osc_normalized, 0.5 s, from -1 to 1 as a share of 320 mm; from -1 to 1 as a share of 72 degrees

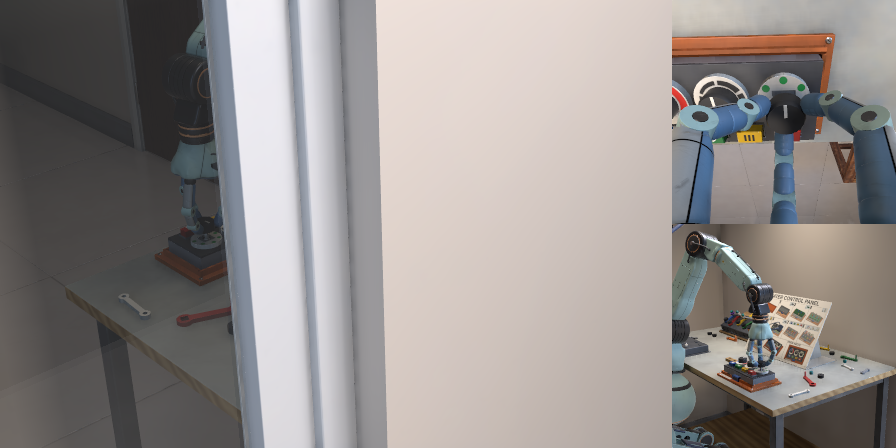R 129 -415 86, -1 -1 -100, -52 -85 1, 29, tips 0 -21 146, 21 12 146, -19 11 147. Base. Camera 1582 -1351 905, -69 58 -44, 66 75 -4

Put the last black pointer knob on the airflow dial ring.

[-0.002, 0.003, -0.049, -0.003, 0.002, -0.010, 0.80, 0.000, 0.000, 0.000, 0.000, 0.000, 0.000, 0.000, 0.000, 0.000, 0.000, 0.000, 0.000]
